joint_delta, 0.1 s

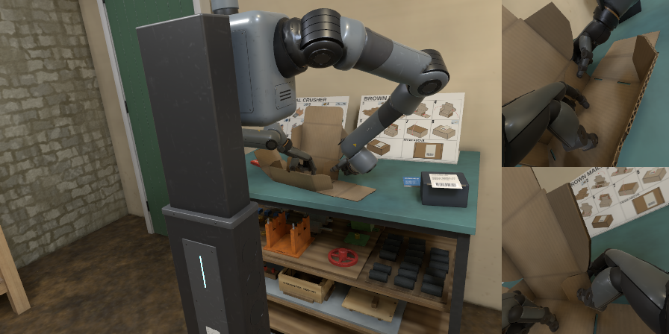R joints 53 54 -99 97 132 30 23, 544 -85 42, 19 86 -48, 96 -27 -10, 0, tips 17 34 122, 24 53 123, 6 44 64, -13 41 57. L joints 22 38 -62 102 23 -44 23, 483 27 19, 0 0 -100, -70 72 -1, 33, tips 16 -13 123, 27 -81 125, 6 -44 73, -13 -40 65. Torso joints 759. Base. Camera -665 -506 482, 79 53 -30, 53 -84 -10

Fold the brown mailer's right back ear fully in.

R500496500493500495501500t499505499i500495498m500501500r500500500 L499494493484501501498501t501500501i500500500m500500500r500500499 T499 B500500500
